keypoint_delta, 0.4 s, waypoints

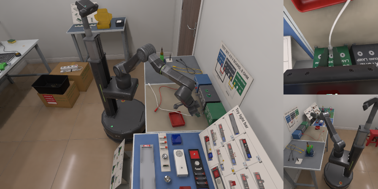R 319 836 681, 54 84 1, -1 0 100, 10. Base. Camera 1699, -4 68 73, 100 6 0

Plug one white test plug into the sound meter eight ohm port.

R524511501500500507500500487
